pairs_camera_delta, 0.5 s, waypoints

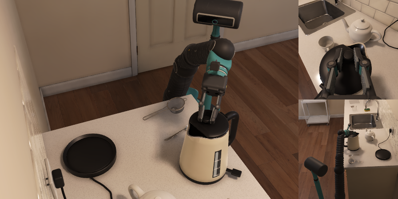R 169 50 998, -27 88 -38, -95 -19 23, 23. Camera 1824, -1 -76 -65

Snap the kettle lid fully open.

position x=+18 y=-29 z=-12 rotation rx=-0.1 ry=-9.0 rz=+14.3 grip=-5
